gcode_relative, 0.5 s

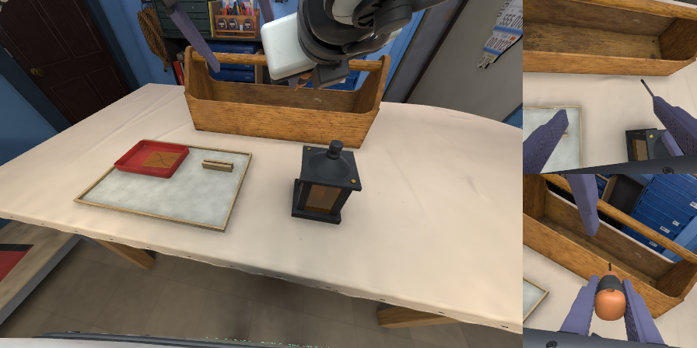R 512 -51 308, 86 -2 -51, 13 -96 26, 32. L 567 69 332, 43 -34 -84, -7 -94 34, 122. Base. Camera 150 5 417, 69 4 -72, 6 -100 0

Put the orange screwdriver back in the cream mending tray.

T1 G91 G1 X0.7 Y4.2 Z-2.5 A-1.6 B-5.6 C2.4 S0.2
T2 G91 G1 X12.8 Y-83.8 Z1.9 A1.6 B3.8 C9.9 S121.8
